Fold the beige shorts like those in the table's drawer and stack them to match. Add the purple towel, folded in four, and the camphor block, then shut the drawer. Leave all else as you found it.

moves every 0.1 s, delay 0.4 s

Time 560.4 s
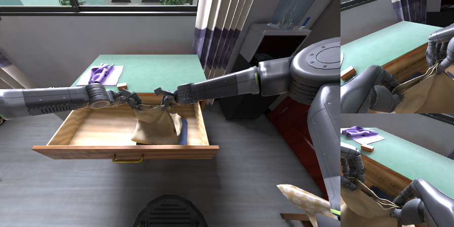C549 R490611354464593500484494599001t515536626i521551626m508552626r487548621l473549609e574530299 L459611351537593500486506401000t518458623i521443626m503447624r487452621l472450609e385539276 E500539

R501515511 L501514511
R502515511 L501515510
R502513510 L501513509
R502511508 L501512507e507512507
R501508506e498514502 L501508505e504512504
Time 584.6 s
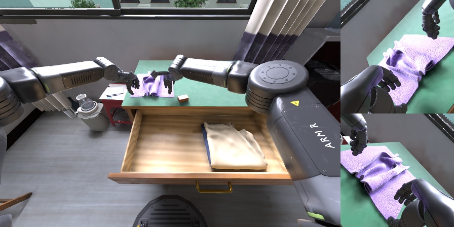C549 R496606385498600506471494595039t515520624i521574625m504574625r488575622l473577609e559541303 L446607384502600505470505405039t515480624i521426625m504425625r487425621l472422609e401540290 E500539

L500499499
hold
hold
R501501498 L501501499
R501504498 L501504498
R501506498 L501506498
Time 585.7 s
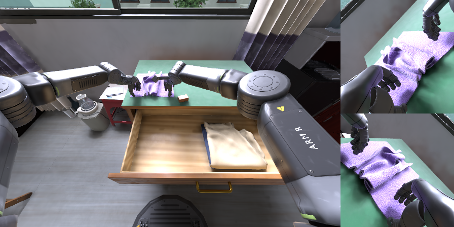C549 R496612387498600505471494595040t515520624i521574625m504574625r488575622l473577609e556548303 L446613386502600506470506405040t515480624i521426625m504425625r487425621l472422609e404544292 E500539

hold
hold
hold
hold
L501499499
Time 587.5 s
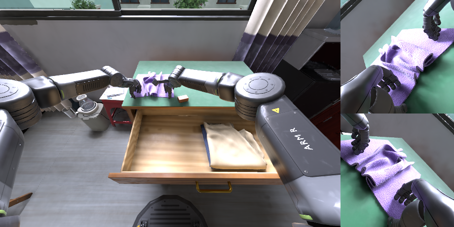C549 R496616388498600506471493595039t515520624i521574625m504575625r488575622l473577609e555549304 L446616387502600506470506405040t515481624i521426625m504426625r487425621l472422609e405547293 E500539

R500505500493499498500 L501504500493500502500
Rt499501500i500498500m500498500r500497500l500498500 Lt500498500i500501500m500502500r500502500l500502500
Rt501509499i500497500m500499500r500494500l500494500 L500505498t500494499i500502500m500501500r500507500l500507500
R502505497t502520496i500492499m500496500 L500505497t500497500i500501501r500502500l500502500
Rt503533489i500484496m500492498 Lt500496499i500501500r500505500l500505500
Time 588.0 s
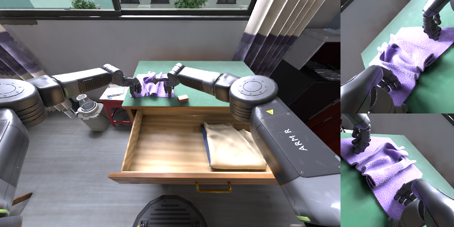C549 R496616388500600501470499595040t515519625i521574625m504574625r488575622l473577609e552551304 L446616387501600501471501404039t515481625i521426625m504426625r487425621l472422609e407548295 E500539

R502505496t504537483i500478494m501488497r500497500l500497500 Lt501484496i500508499m500504500
Rt503526488m501490498r500496500l500496500 L500506497499500501500t503469489i500517496m500509498
Rt502513494i500488497m500493500r500495500l500495500 Lt504460481i499523493m501512496r500502500l501502500
R500504496500500500500t501511495r500495500l500495500 L500505496t504470484i499520493m501512497r500503500l501503500
Rt501511495r500495500l500495500 Lt503479489r500505500l500505500
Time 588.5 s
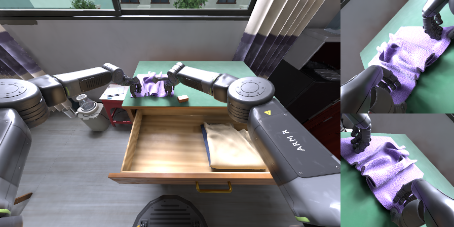C549 R496616388500600500470501595007t517544618i521563623m504567623r488569622l473571609e551552304 L446616387500600500471500404033t515476624i521427625m504427625r487430621l472428609e408548295 E500539

Rt501511496i499488497m500495499r500496500l500496500 Lt503479489i500518495m500507499r500505500l500505500
Rt501514494i499486496m500494499r500497500l500497500 Lt503478488i500519494m500507498r500504500l500504500
Rt503522487i499480493m501491497l500498500 L500505497500500500500t503477487i500521493m500508498r500504500l500504500
Rt503525486i499478492m501490497r500497500l500498500 Lt503475486i500522492m500509498r500504500l500504500
R501506497t504525485l500498500 Lm500509497
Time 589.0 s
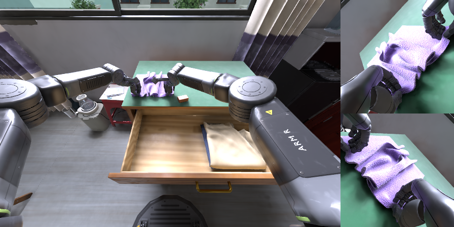C549 R496616388500600500470500595001t517547618i521562624m504562623r488562622l473564609e551551304 L446617387500600500471500404000t517453618i520437623m505438622r487435621l472433609e408548295 E500539

Rt504526484i500477491m500490496l500498500 L500506497t503475484i499523491r500503500l500502500
Rt505527484m500489496r500498500l500498500 Lt503474484i497524491m500510496l500502500
Ri501476490 Lr500502500l500502500
Rr500498500
Rt504527483i500475490l500499500 Lt504473483i498525490m501510496r500502500l500502500
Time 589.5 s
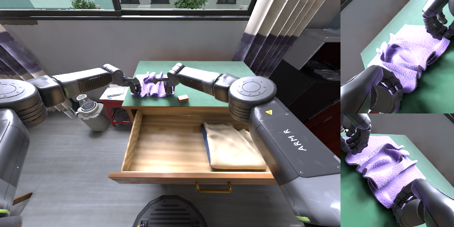C549 R495616388500600501470499595000t516547619i518562625m504560624r488559622l473561609e551551304 L446616387501600501471501404000t518452619i523437625m504440624r487441621l472439609e407548295 E500539

Lt504472483
Rl500499500 Lm501510496
Rm501489496r500499500 Lm501511496r500501500
Li503526489l500501500
R502504498t504528483i504475490l500499500 L498505498t507471482m501511495
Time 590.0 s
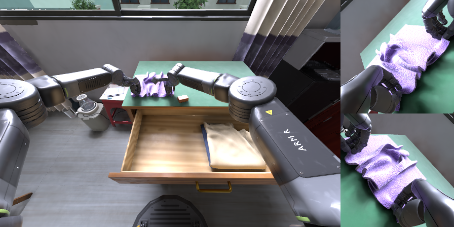C549 R495616388500600501470499595000t516548619i515562625m503560624r488557622l473559609e551552304 L447616387501600501471501404000t515452619i518437625m504441624r487444621l472442609e407548295 E500539

R503500497500501500500 L499501498500500501500i501527489r500501500
R503495497501500501500i503474489r500499500 L501496497501500500500m500512495l500501500
R502489497503500501500t501528482i498473489m501489495r500498500l500499500 L501489497502500500500r500501500
R502483497504500501500t501528482l500498500 L500484497503500499500t504471482r500501500
R503480497504500501500 L500480497504500499500i496525489r500501500l501501500
R503482497503500501500i501472488r500499500 L500482497504500499500m502512495r500501500
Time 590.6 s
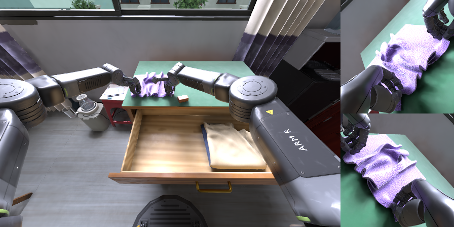C549 R496616388500600501470499595000t520548619i522562625m503558624r488556622l473557609e552551304 L446616387501600501471501404000t517451619i525439625m504441625r487445621l472443609e407548294 E500539

R503485498503500501500t502528482 L501484498503500499500t505471481i496526488m502512494r500501500l500502500
R502489498502500501500 L502489498502500499500r500502500
R502491499i498471488r500499500l500499500 L501490499m501512494
R501493499501500501500m501496499 L501493499501500500500e501496500
Rt500528481i497470487r500499500e499497500 Le502497501
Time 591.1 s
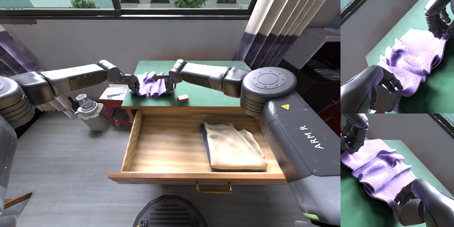C549 R497609387498600506470493595000t520550619i519563626m503553623r488554622l473555609e558545303 L446609386502600506471507405000t515450620i523440626m503443625r487447621l473445609e403544291 E500539

Rr500499500l500499500
Rt500529481i498470487
Rm500496498r500499500
Rl500499500
Ri498469487
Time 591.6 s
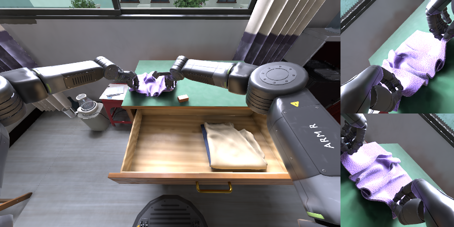C549 R497605387497600509470491595000t521550620i522563626m504549621r488552622l473554609e560542303 L446605386503600509471509405000t516450620i524440626m504443625r487448621l472446609e402541290 E500539

L501500498
Rt501529480r500499500
Ri498468486m501496498
Rl500499500
Rt500530480
Rm500495498
R502498498 L501498499501500500500
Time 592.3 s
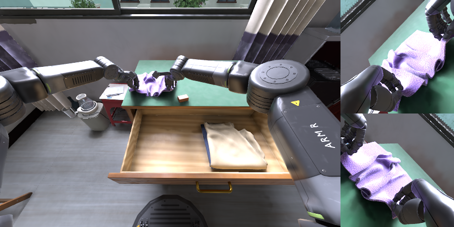C549 R497605386497600509470491595000t521550620i521563627m504549621r488551622l473553609e559541303 L446605385503600508471509405000t516450620i524440626m504443625r487449621l472446609e402541290 E500539

R504493499501500500500 L501493500
R507486501502501500500 L501486500502499500500
R511479502502501500500 L501478501502499499500
R513475502502501501500 L501474501503499499500
R514473502503502501500 L502472502503499499500
R515473502503502501500 L503472502503499500500
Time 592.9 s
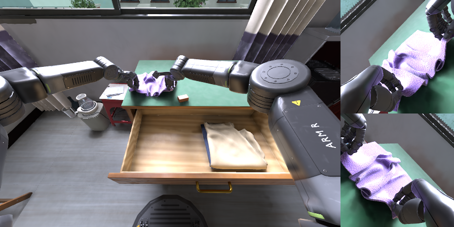C549 R497604386497600509470490595000t521550620i521563627m504548622r488550622l473552609e560541303 L446605385503600509471510405000t516450620i524440626m504443625r487449621l472446609e402540290 E500539

R515473501503502501500 L502473501503499500500e503487499
R516474501503501501500 L502473501503498499500
R515474500503501501500e511488495 L502473501503498499500
R515474500503501501500e509486495 L502473501503499499500t505471481
R515473500503502500500e509488495 L501472500503499500500
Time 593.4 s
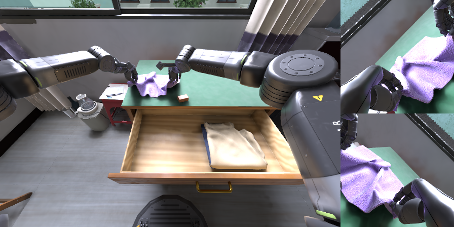C549 R503593388497599514473486595000t521550620i521563627m504548622r488550622l473552609e566535301 L446593387504599514473514405000t516450620i524440626m504443625r487449621l472446609e401536289 E500539

R515474500502502500500e508490495 L501473500503499500500i496526488
R515474499502501501500 L502474500502499500500
R516473499502501501500 L503473500502499499500
R517474499 L503474499502499499500i497527488
R517474499502501500500 L503473499502499500500
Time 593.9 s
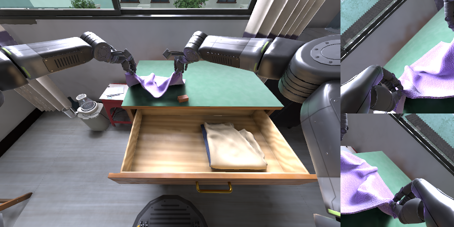C549 R510580390496598519475480595000t521550620i521563627m504548622r488550622l473552609e572528298 L447580388505598519475519405000t516450620i524440626m504443625r487449621l472446609e401530287 E500539

R516474498 L504474499502499500500
R516474498502501501500 L505474499502499500500t506470480m501512494
R517475498502501501500 L505474499502499500500
R517475498502501501500e508492494 L505474499502499499500
R517475497502501500500e507490493 L505474498502499499500
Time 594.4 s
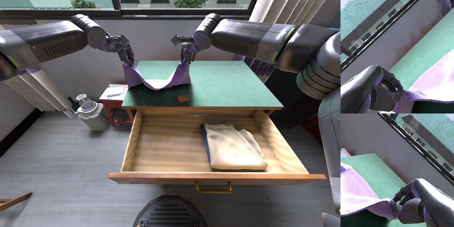C549 R518568390495597522477477595000t521551620i521563627m504548622r488550622l473552609e577524296 L448568389505597522477523405000t515450620i522440626m504443625r487449621l472446609e401526286 E500539

R518475497502501500500 L505475497502499500500e507490500
R518474496502501500500 L506475497502499500500m500513494e508488499
R517475496502501500500 L506476497502499500500
R516477496 L505478498502499499500
R513481497501501501500 L504481498l500501500
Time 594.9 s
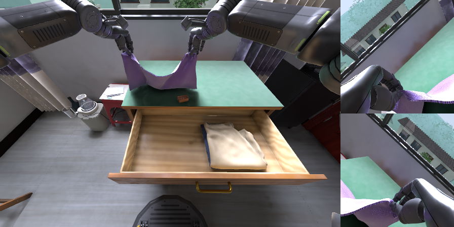C549 R526555390495597525479474594000t521551620i521563627m504548622r488550622l473552609e583519292 L450555389506596526479526406000t515450620i522440626m505443625r487449621l472446609e403522285 E500539

R510486498501501501500 L504485498501499500500
R508490498 L503489498
R504494498 L502494498
R501496498
hold
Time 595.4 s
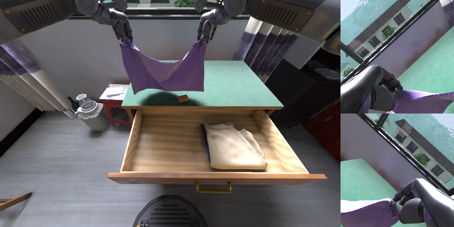C549 R534544389495596528481471594000t521551620i521563627m504548622r488550622l473552609e587516288 L452544389506596528481529406000t515450620i522440626m503443625r487449621l472446609e406517284 E500539

hold
hold
hold
hold
L499498499
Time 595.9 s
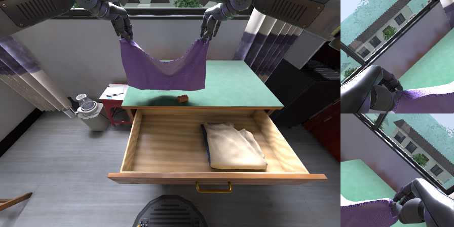C549 R536541388494596529481471594000t521551620i521563627m504548622r488550622l473552609e588516287 L453541389506596529481529406000t515450620i522440626m503443625r487449621l472447609e407516284 E500539

hold
hold
hold
hold
hold
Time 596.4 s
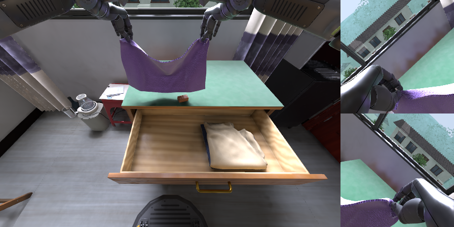C549 R536541388494596529481471594000t521551620i521563627m504548622r488550622l473552609e588516287 L453541389506596529481529406000t515450620i522440626m503443625r487449621l472447609e407516284 E500539

hold
hold
hold
hold
hold
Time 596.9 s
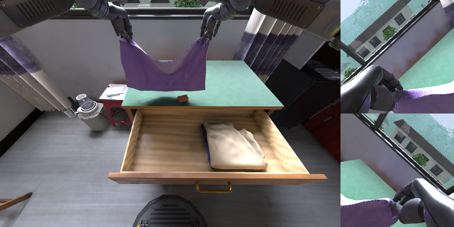C549 R536541388494596529481471594000t521551620i521563627m504548622r488550622l473552609e588516287 L453541389506596529481529406000t514450620i522440626m503443625r487449621l472447609e407516284 E500539

hold
hold
hold
hold
hold
